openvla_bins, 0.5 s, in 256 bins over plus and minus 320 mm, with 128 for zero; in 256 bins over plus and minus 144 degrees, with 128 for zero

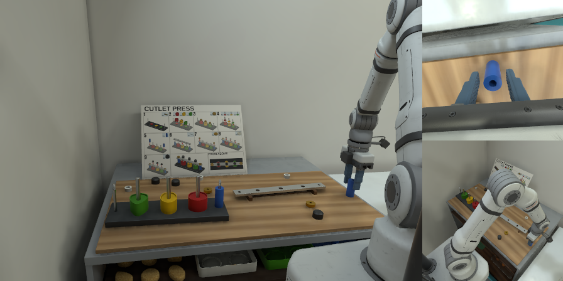R 483 146 989, -2 96 29, 15 29 -95, 42. Base. Camera 469, 3 -96 -29

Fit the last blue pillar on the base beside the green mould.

128 129 128 128 128 128 34 128 128 128
